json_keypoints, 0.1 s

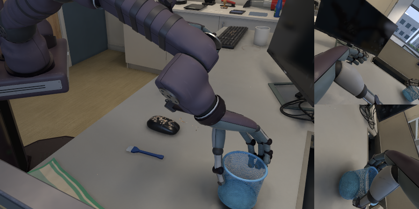R 539 -784 82, 10 -39 -91, 97 25 0, 81, tips 15 -6 141, 21 88 141, 4 91 141, -13 92 136, -28 87 121. L 643 -310 199, -13 -92 -38, -99 14 0, 114, tips 15 24 137, 21 -109 141, 4 -109 141, -12 -110 136, -28 -112 118. Camera 250 -1169 510, 23 83 -50, 96 -27 0
{"right": {"points": [527.2, -736.3, 191.8, 490.7, -796.4, 82.3, 588.1, -770.8, 82.1], "thumb": [14.9, -6.1, 140.6], "index": [21.3, 87.7, 140.9], "middle": [4.3, 91.3, 140.7], "ring": [-12.6, 92.2, 136.1], "little": [-27.6, 86.9, 120.8]}, "left": {"points": [658.2, -199.6, 243.6, 576.4, -300.5, 198.6, 709.3, -319.0, 198.5], "thumb": [15.3, 24.4, 137.4], "index": [21.1, -109.2, 140.9], "middle": [3.8, -109.1, 140.9], "ring": [-12.3, -110.4, 136.2], "little": [-28.1, -111.6, 117.8]}}

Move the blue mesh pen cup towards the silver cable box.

{"right": {"points": [525.1, -743.9, 177.6, 495.9, -802.7, 68.3, 579.3, -780.8, 68.3], "thumb": [14.8, 7.7, 141.8], "index": [20.9, 79.6, 140.6], "middle": [4.2, 86.8, 140.4], "ring": [-12.6, 91.4, 136.1], "little": [-27.6, 87.0, 120.8]}, "left": {"points": [658.3, -199.4, 243.5, 576.5, -300.3, 198.5, 709.4, -318.8, 198.4], "thumb": [15.4, 24.3, 138.0], "index": [21.1, -109.4, 140.9], "middle": [3.9, -109.3, 140.9], "ring": [-12.3, -110.6, 136.2], "little": [-27.9, -111.7, 117.9]}}
